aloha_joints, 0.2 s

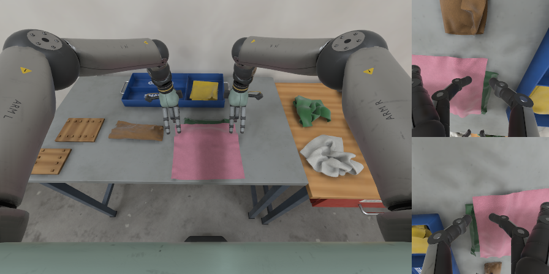R joints 97 8 -126 55 -62 28 -39, 667 -124 84, -2 4 -100, -100 -2 2, 32, tips 0 -26 145, 23 102 129, 0 24 147, -23 102 129. L joints 97 12 -127 59 -56 30 -37, 667 131 81, -2 -14 -99, 100 0 -2, 32, tips 0 26 145, 23 -102 129, 0 -24 147, -23 -102 130. Torso joints 813. Base. Head 0 54. Camera 130 0 669, 58 0 -82, 0 -100 0
[1.699, 0.216, -2.218, 1.023, -0.978, 0.520, -0.650, 0.25, 0.000, 0.026, 0.145, 0.023, -0.102, 0.129, 0.000, -0.024, 0.147, -0.023, -0.102, 0.130, 1.689, 0.138, -2.205, 0.959, -1.082, 0.481, -0.687, 0.25, 0.000, -0.026, 0.145, 0.023, 0.102, 0.129, 0.000, 0.024, 0.147, -0.023, 0.102, 0.129, 0.813, 0.000, 0.000, 0.000, -0.001, 0.949]

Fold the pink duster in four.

[1.726, 0.251, -2.196, 1.157, -1.004, 0.421, -0.590, 0.28, 0.000, 0.028, 0.145, 0.023, -0.102, 0.129, 0.000, -0.026, 0.147, -0.023, -0.103, 0.129, 1.711, 0.206, -2.163, 1.112, -1.089, 0.390, -0.628, 0.28, 0.000, -0.027, 0.145, 0.023, 0.102, 0.129, 0.000, 0.026, 0.147, -0.023, 0.103, 0.129, 0.813, 0.000, 0.000, 0.000, -0.003, 0.949]
